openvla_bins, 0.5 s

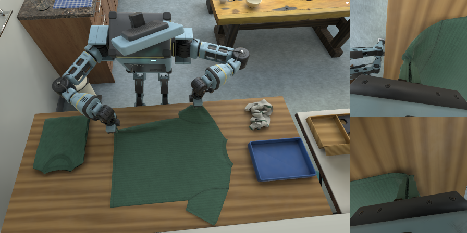R -363 84 1242, 0 48 88, -10 -87 48, 4. L 127 -64 1272, -1 48 87, 9 87 -48, 4. Base. Camera 1172, 1 -49 -87

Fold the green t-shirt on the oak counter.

129 132 110 134 128 128 0 132 143 80 128 128 128 13 128 128 128
